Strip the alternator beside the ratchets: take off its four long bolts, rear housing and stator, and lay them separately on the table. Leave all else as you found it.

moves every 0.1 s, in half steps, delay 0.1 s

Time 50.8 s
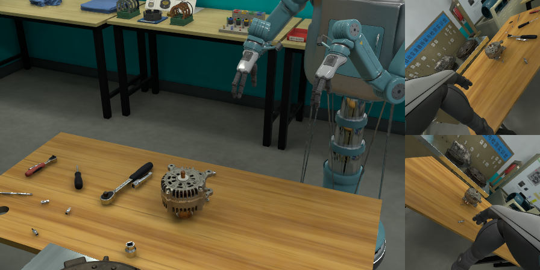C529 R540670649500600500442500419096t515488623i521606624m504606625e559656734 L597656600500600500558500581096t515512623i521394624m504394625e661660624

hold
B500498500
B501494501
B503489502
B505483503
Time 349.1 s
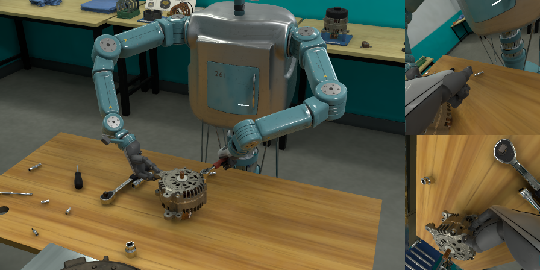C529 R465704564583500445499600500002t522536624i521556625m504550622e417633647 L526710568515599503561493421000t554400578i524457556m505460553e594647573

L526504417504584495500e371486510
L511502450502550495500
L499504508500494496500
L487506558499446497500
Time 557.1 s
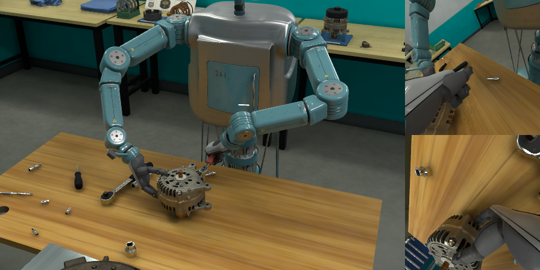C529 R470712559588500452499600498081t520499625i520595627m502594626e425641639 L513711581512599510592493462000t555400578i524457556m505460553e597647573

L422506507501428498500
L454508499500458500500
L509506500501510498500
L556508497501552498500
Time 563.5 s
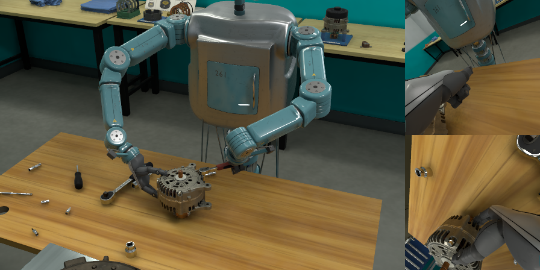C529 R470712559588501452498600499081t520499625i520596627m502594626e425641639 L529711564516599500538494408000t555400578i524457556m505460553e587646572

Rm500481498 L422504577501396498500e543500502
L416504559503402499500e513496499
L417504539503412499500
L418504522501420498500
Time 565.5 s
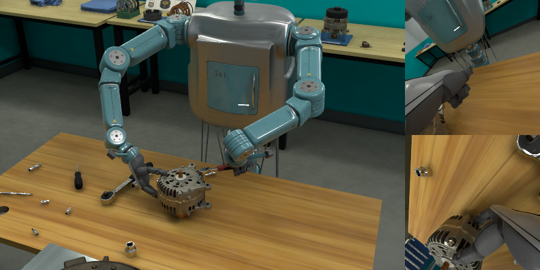C529 R470712559588501452498600498081t520499625i520596627m502594626e425641639 L531710559516599498524494403000t555400578i524457556m505460553e581645573

L442504586501402498500e575508503
L425504580501396498500e551500503
L417506563501400498500e520496500
L412506544501408498500e493494497
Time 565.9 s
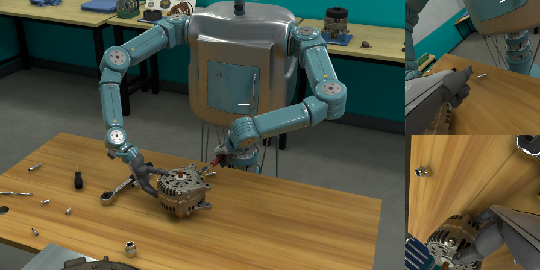C529 R470712559588501452499600499081t520499625i520596627m502594626e425641639 L519710576514599507579493439000t555400578i524457556m505460553e596646573

L414508525500416500500e471492496
L423508511500426500500
L435508504501438498500
L480508500501482498500
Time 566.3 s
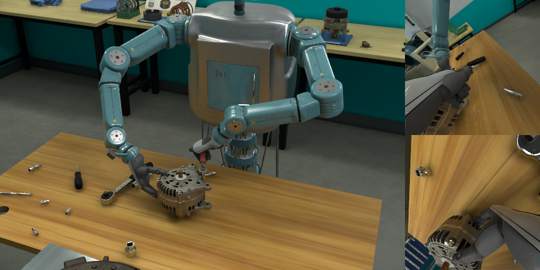C529 R470712559588501452499600499081t520499625i520596627m502594626e425641639 L502710583507599513600493497000t555400578i524457556m505460553e592645572

L536506499503534499500
L574504492503568497500
L583504480503580497500
L585504468503588497500e525526509
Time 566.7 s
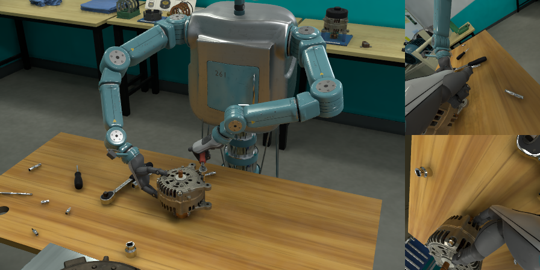C529 R470712559588501452499600499081t520499625i520596627m502594626e425641639 L505710583509599513599493486000t555400578i524457556m505460553e594644572

L588506450503598497500e501524507
L587504429505606498500e469508501
L572502414506608496500e433496498
L551502411506600496500e408490500
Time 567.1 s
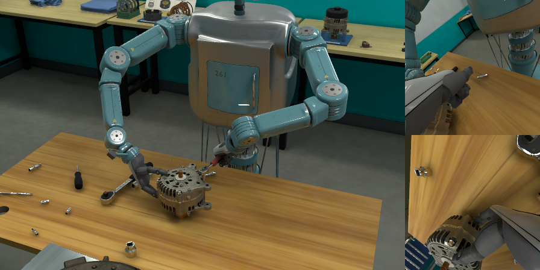C529 R470712559588501452499600499081t520499625i520596627m502594626e425641639 L523710573514599505569493427000t555400578i524457556m505460553e595647573

L531502422506584496500e397486504
Rt508557489 L513504456503548497500
L496502509502494496500
L483502554500448496500
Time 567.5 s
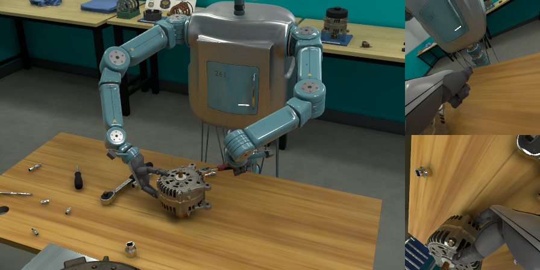C529 R470712559588500452499600499081t520499625i520596627m502594626e425641639 L531711558515599498520495402000t555400578i524457556m505460553e580646573

L462502579500418496500
L442504586499402497500e575510503
L425504580501396498500e551502503
L417504563503400499500e522498501
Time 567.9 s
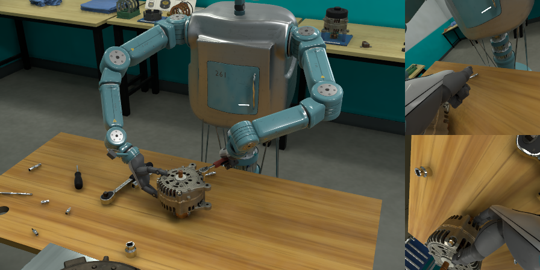C529 R470712559588501452499600499081t520499625i520596627m502594626e425641639 L524710572515599504566493425000t555400578i524457556m505460553e594648573

L413504542503408499500e494496499
L414506525501416498500e471494496
L422506513501426498500e460496497
L433506503500438500500e458502501
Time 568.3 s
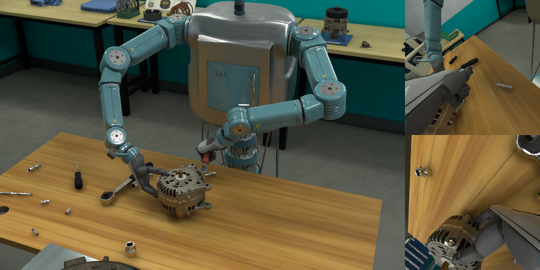C529 R470712559588501452499600499081t520499625i520596627m502594626e425641639 L506710583509599512598493484000t555400578i524457556m505460553e594646573

L480506500501482498500e487500501
L536506499501534498500e521494498
L572504491503568499500
L583504480503580497500
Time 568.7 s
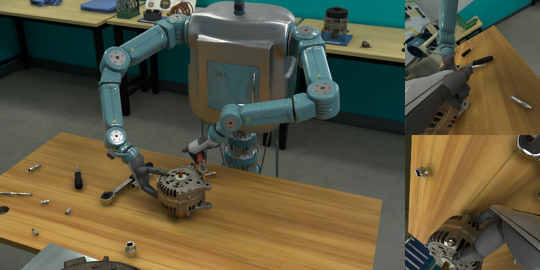C529 R470712559588501452499600498081t521499625i520596627m502594626e425641639 L501711584507599513600493499000t555400578i524457556m505460553e592646572

L585504468503586497500
L587502449505596498500
L582502434505602498500
L569500419506604496500
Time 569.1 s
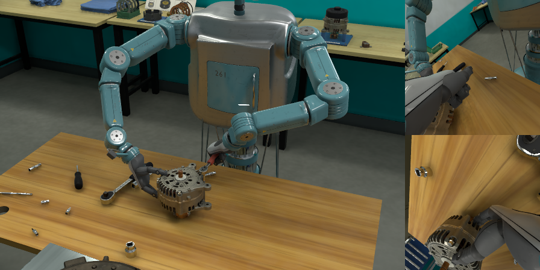C529 R470712559588501452499600498081t520499625i520596627m502594626e425641639 L519711577513599507581493442000t555400578i524457556m505460553e597647573

L553500412506600496500e409486498
L532502418505586498500e396480502
L517500438503564497500e409484507
Rm501482498 L506500468503534497500
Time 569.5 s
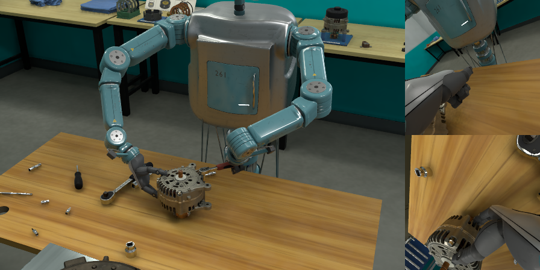C529 R470712559588501452499600499081t520499625i520596627m502594626e425641639 L530711560515599499527495404000t555400578i524457556m505460553e582645572

hold
L499500497502504496500
Rm500481498 L500500500502502496500
L498498504502498496500
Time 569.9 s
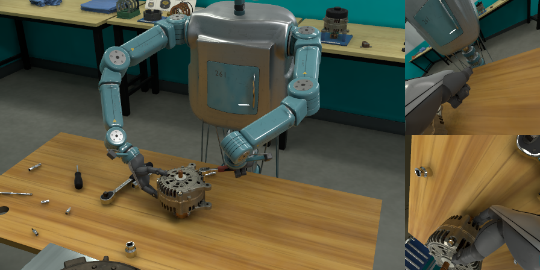C529 R470712559588501452499600499081t521499625i520596627m503594626e425641639 L531711556516599497512495401000t555400578i524457556m505460553e576644573

L495500526501476498500
L485500553501450498500
L470502576501424498500e586506495
L451502585501408498500e581504499
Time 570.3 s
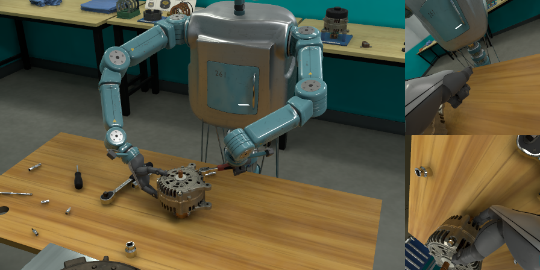C529 R470712559588501452499600499081t521499625i520596627m503594626e425641639 L530711561516599498529494404000t555400578i524457556m505460553e583645572

L434502584503400499500e563502502
L422502570503400499500e534498502
L415502552503406499500e507490499
L417502533503416499500
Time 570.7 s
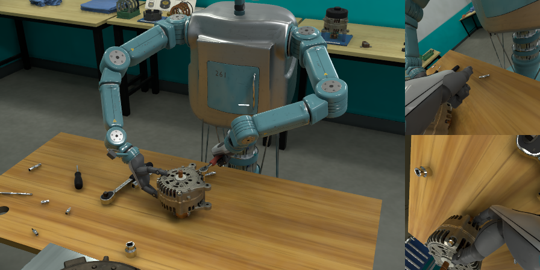C529 R470712559588500452499600499081t521499625i520596627m503594626e425641639 L518711578514599508583493445000t555400578i524457556m505460553e597645572

L418504520501422498500
L424504508500428500500
L445504501500448500500
L498502499503498499500
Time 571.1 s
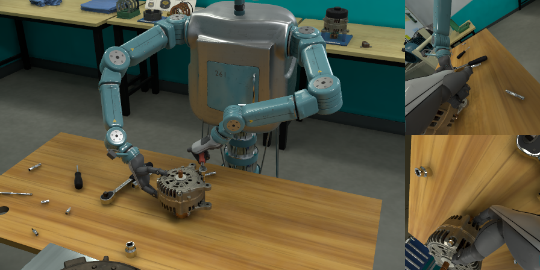C529 R470712559588500452499600499081t521499625i520596627m503594626e425641639 L500711583507599513600493500000t555400578i524457556m505460553e590642571

L548504495503546499500
L573502489503570499500
L580502479503578499500e541526507
L584500465505588498500
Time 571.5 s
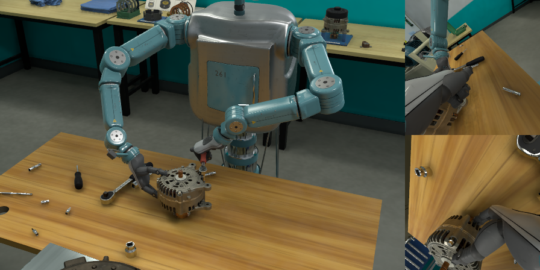C529 R470712559588501452499600499081t521499625i520596627m503594626e425641639 L506711583509599512598493482000t555400578i524457556m505460553e594641571

L585502448505596498500
L579500430507602499500
L566500416507604499500
L548500412505598498500
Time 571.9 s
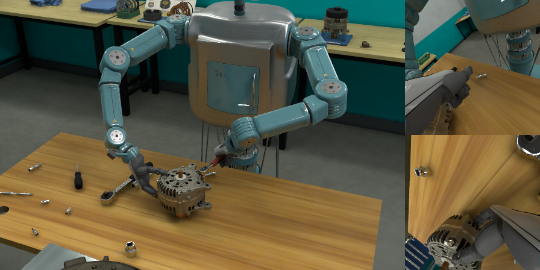C529 R470712559588500452499600499081t521499625i520596627m503594626e425641639 L524711573515599504567493426000t555400578i524457556m505460553e595646572

L530500419503584497500
L513500457504544495500
L495502515503488497500e507496499
L479502561501442498500e566500495
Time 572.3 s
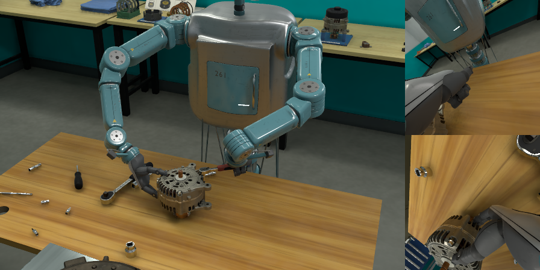C529 R470712559588500452499600499081t521499625i520596627m503594626e425641639 L531711558516599498519495402000t555400578i524457556m505460553e579645573

L459502582499414497500e582504498
L442500586502402496500e572506502
L424502577503396499500e547502503
L414502560503400499500e517496501
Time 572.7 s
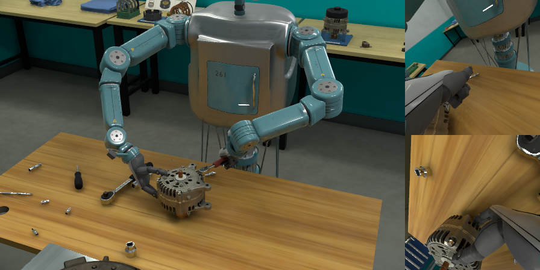C529 R470712559588500452499600499081t521499625i520596627m503594626e425641639 L524711573516599504567492426000t555400578i524457556m505460553e594645572

L414504540502410501500e490490498
L419506525500420500500
L424504512501428498500
L433504503503438499500
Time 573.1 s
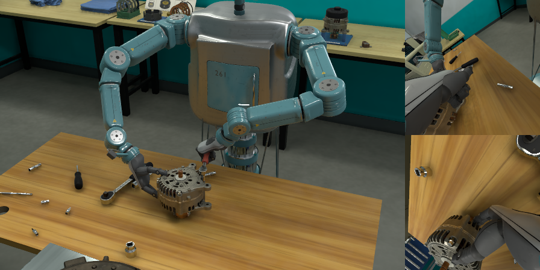C529 R470712559588500452499600499081t521499625i520596627m503594626e425641639 L506711583509599512598493484000t555400578i524457556m505460553e594643572

L480504500502482501500
L537504497501534498500
L572504491501566498500
L578504482503576499500
